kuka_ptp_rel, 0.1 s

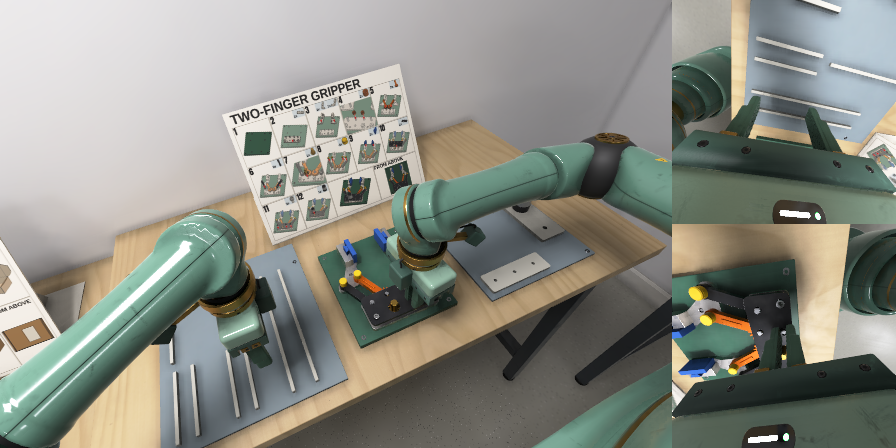R joints 87 17 -85 109 119 -118 -144, 402 -18 48, 0 0 -100, -100 -9 0, 8. L joints 88 57 -74 122 130 -123 16, 421 247 101, 0 1 -100, 100 -1 0, 64. Torso joints 284. Base. Camera 161 178 556, 67 -20 -72, -39 -92 -10

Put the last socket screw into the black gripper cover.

R: PTP_REL {A1 1.82, A2 0.08, A3 -1.89, A4 -0.02, A5 -0.16, A6 2.70, A7 11.61}
R: GRIP(0.0)
